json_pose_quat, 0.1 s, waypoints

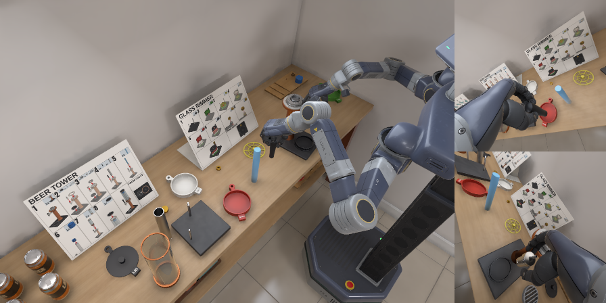R 479 -13 250, -1 -2 -100, 80 60 -2, 39, tips 14 20 124, 24 74 126, 6 74 126, -9 41 60, -22 40 55. L 416 380 380, 0 0 -100, -97 -25 0, 15, tips 15 -31 124, 23 -60 125, 5 -61 125, -10 -43 56, -22 -42 51. Base. Camera 14 1026 1196, 46 -47 -76, -71 -70 0
{"right": {"position": [0.479, -0.013, 0.250], "rotation": [0.001, -0.447, -0.894, 0.011], "gripper": 0.039, "thumb": [0.014, 0.020, 0.124], "index": [0.024, 0.074, 0.126], "middle": [0.006, 0.074, 0.126], "ring": [-0.009, 0.041, 0.060], "little": [-0.022, 0.040, 0.055]}, "left": {"position": [0.416, 0.380, 0.380], "rotation": [0.000, -0.791, 0.611, -0.001], "gripper": 0.015, "thumb": [0.015, -0.031, 0.124], "index": [0.023, -0.060, 0.125], "middle": [0.005, -0.061, 0.125], "ring": [-0.010, -0.043, 0.056], "little": [-0.022, -0.042, 0.051]}, "base": [0.000, 0.000, 0.000]}

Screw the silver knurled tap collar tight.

{"right": {"position": [0.480, -0.012, 0.251], "rotation": [0.001, -0.160, -0.987, 0.006], "gripper": 0.040, "thumb": [0.015, 0.020, 0.124], "middle": [0.006, 0.073, 0.126], "ring": [-0.010, 0.041, 0.063], "little": [-0.022, 0.040, 0.057]}, "left": {"position": [0.417, 0.380, 0.380], "gripper": 0.001, "thumb": [0.018, -0.062, 0.111], "index": [0.020, -0.044, 0.118], "middle": [0.006, -0.048, 0.119], "little": [-0.021, -0.041, 0.052]}}
